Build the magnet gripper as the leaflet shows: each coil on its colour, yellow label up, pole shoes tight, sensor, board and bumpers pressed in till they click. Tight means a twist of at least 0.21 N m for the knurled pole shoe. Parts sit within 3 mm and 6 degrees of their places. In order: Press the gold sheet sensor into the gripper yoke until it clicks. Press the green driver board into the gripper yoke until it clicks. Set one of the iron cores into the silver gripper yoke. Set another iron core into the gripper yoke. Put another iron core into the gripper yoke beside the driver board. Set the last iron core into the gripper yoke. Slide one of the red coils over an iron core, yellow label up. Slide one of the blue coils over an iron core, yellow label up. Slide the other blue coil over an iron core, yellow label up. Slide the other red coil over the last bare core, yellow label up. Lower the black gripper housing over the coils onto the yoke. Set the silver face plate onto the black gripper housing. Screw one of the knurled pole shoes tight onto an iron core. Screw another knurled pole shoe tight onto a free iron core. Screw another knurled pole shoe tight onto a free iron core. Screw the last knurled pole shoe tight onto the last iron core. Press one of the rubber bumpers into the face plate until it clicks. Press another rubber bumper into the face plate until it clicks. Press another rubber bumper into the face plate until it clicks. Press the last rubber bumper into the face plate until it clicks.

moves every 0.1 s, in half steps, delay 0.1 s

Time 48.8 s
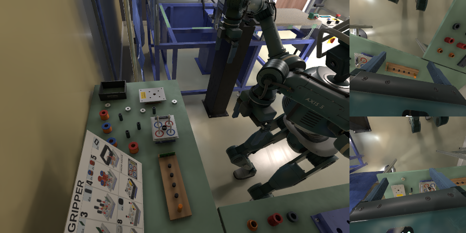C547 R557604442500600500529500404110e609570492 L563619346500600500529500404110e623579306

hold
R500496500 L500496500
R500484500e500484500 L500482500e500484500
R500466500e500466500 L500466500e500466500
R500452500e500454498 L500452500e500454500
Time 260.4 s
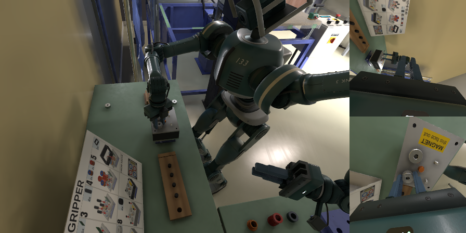C547 R488657379500600500580500560028e479612454 L554609306405499531502400502013e625547324

R499502502502528501500
hold
hold
R499500502500452500510
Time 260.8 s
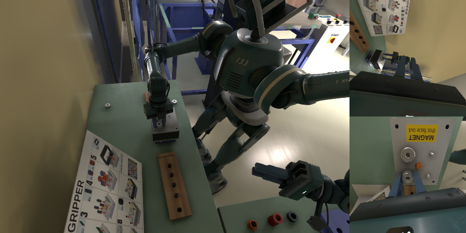C547 R488657379500600500591500541028e479612454 L554609306405499531502400502013e625547324

R499500502500406500506
R499500502500384500500
R500500500498382499500
R500500500498382499500
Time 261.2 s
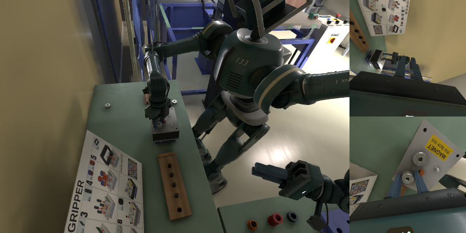C547 R488658380500600500540500592034e479611455 L554609306405499531502400502013e625547324

R500500500500384500500
R501500498499384502500
R501500498498384501500
R500500500498384499500
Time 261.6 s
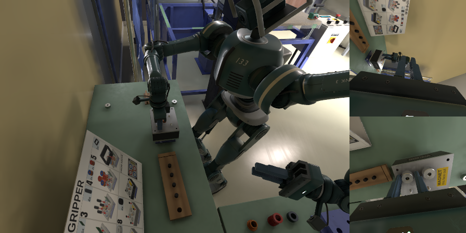C547 R488658379499600501469499595034e478609454 L554609306405499531502400502013e625547324

R499500502498384499500
R500500500498384499500
R500498500498382499500
R501498498498382501500
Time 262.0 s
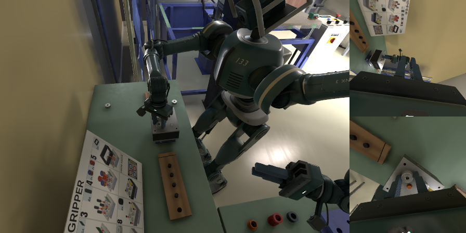C547 R488658380500600500409500541034e478608455 L554609306405499531502400502013e625547324

R500500500498384501500
R500502500499384502500
R500500500500386500500
R500500500500386500500
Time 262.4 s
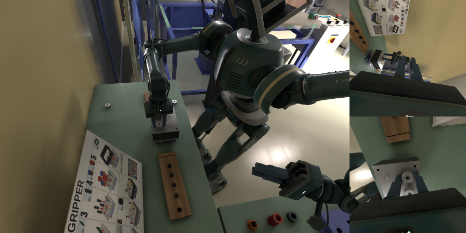C547 R488658380499600500408499460034e478607455 L554609306405499531502400502013e625547324

R500500500498384499500
R500500500498382499500
R500500500498384499500
R500500500498384501500
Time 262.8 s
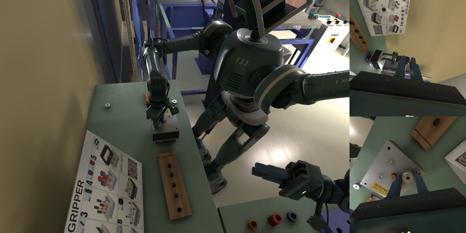C547 R488658380500600499478500403034e478606455 L554609306405499531502400502013e625547324

R500500500499384502500
R500500500500384500500
R500500500500400500466
R500500500500476500500
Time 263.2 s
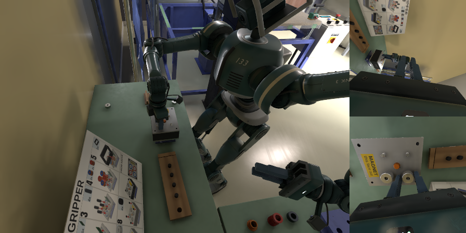C547 R488658379501600500547500412034e478606455 L554609306405499531502400502013e625547324

R500500500500560500500
R499500502502606501500
R499500502502614499500
R499500502502616499500
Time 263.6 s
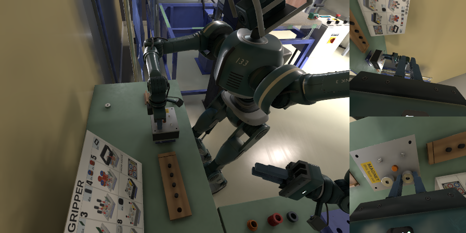C547 R488658379500600500509500400028e478606455 L554609306405499531502400502013e625547324

R499500502502616501500
R499500502502616501500
R499500502502618499500
R499500502502618499500
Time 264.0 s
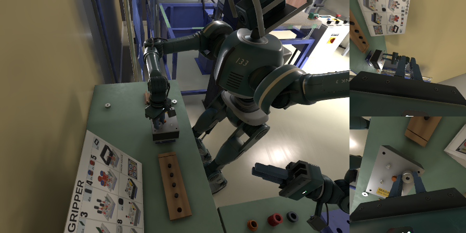C547 R488658379500600499425499434028e478606455 L554609306405499531502400502013e625547324

R499500502502616499500
R499500502502616499500
R499500502502614499500
R499500502502616499500
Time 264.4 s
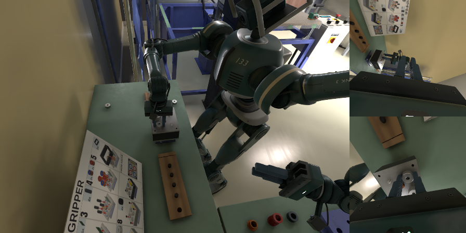C547 R488658379499600499401499510028e478607455 L554609306405499531502400502013e625547324

R499500502502616499500
R499500502502616499500
R499500502502616499500
R499500502502616499500
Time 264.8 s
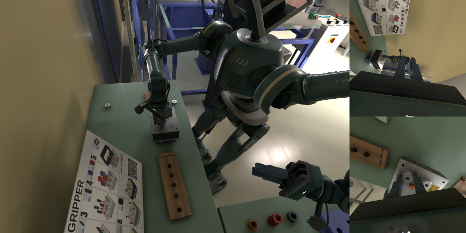C547 R488658379499600500433500574028e478608455 L554609306405499531502400502013e625547324

R499502502502616499500e502516501
R499502502502616501500
R499502502502618501500
R499502502502616499500
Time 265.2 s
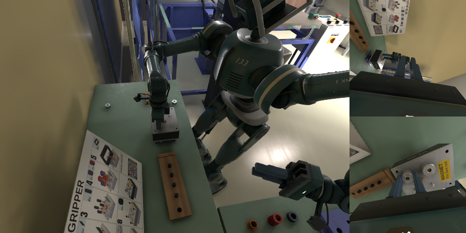C547 R488658379499600500509500600028e478610455 L554609306405499531502400502013e625547324

R499502502502616499500
R499502502502618499500
R499502502502608499500
R499502502502570499500
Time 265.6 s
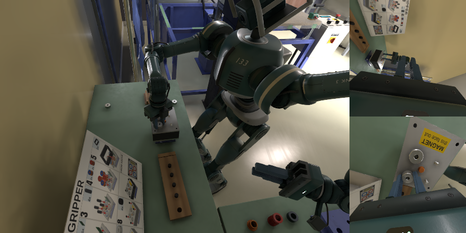C547 R488658379500600499585501553028e479612455 L554609306405499531502400502013e625547324

R499502502502528499500
hold
hold
R499500502502454499510
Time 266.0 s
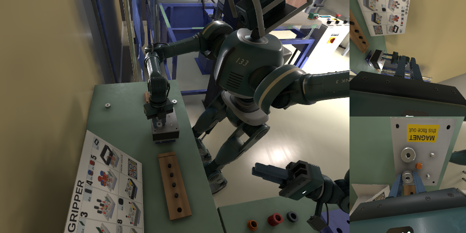C547 R488658379500600500591500542028e479612454 L554609306405499531502400502013e625547324

R499500502501408498506
R499500502500384500500
R500500500500384500500
R501500498500384500500
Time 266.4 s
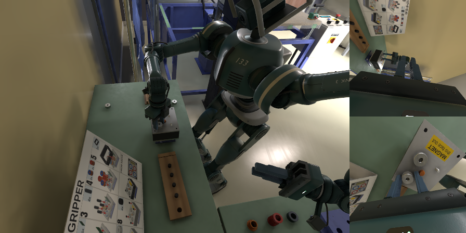C547 R488658380500600500549500587034e479611455 L554609306405499531502400502013e625547324

R501500498498384499500
R500500500498384499500
R500500500498384499500
R500500500498384501500
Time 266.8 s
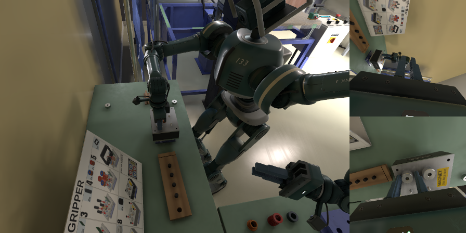C547 R488658379500600500459500591034e478609455 L554609306405499531502400502013e625547324

R500500500498384501500
R500500500500384500500
R500500500500384500500
R500500500498386499500
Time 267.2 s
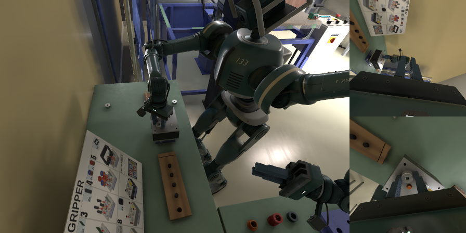C547 R488658380499600500409499541034e478608455 L554609306405499531502400502013e625547324

R500500500498384499500
R500500500498384499500
R500500500498382501500
R500500500498384501500
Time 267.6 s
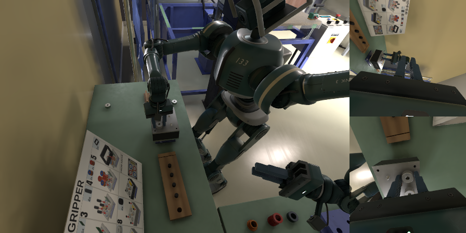C547 R488658379500600500408500460034e478607455 L554609306405499531502400502013e625547324

R500498500498384499500
R500498500500384500500
R500500500500384500500
R500500500498384499500
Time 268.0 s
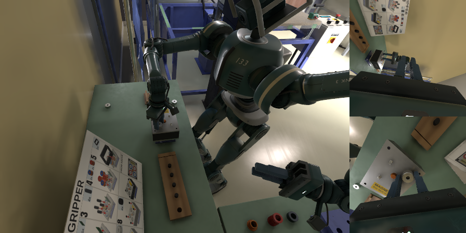C547 R488658380500600500478500403034e478606455 L554609306405499531502400502013e625547324

R500500500498384499500
R500500500498384501500
R500500500499400502466
R500500500500476500500
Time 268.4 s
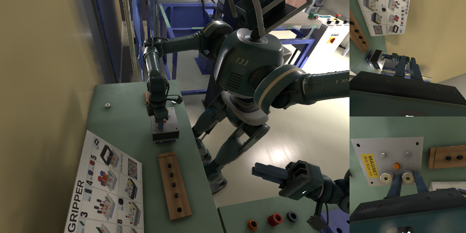C547 R488658379501600499547499412033e478606455 L554609306405499531502400502013e625547324

R500502500502560501500
R499502502502606501500
R499502502502616499500
R499502502501616498500
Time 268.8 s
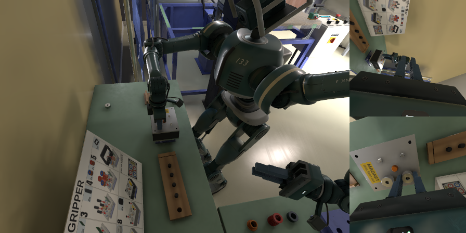C547 R488658379500600500498500400028e478606455 L554609306405499531502400502013e625547324

R499502502502616501500
R499502502502616501500
R499502502502616499500
R499502502502616499500
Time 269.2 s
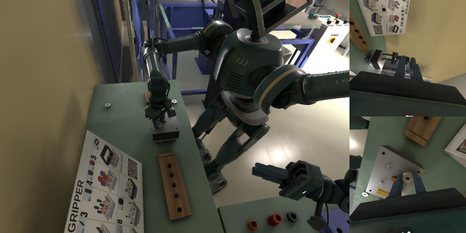C547 R488658379500600499425499434028e478607455 L554609306405499531502400502013e625547324

R499502502502616499500
R499502502502614499500
R499502502502614499500
R499502502502616499500
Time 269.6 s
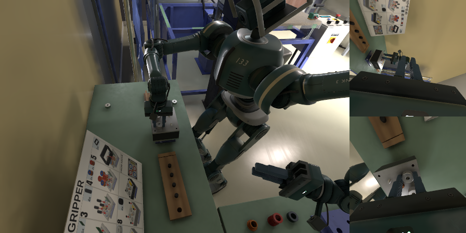C547 R488658379499600499400499510028e478607455 L554609306405499531502400502013e625547324

R499502502502616499500
R499502502502616499500
R499502502502616499500
R499502502502616499500
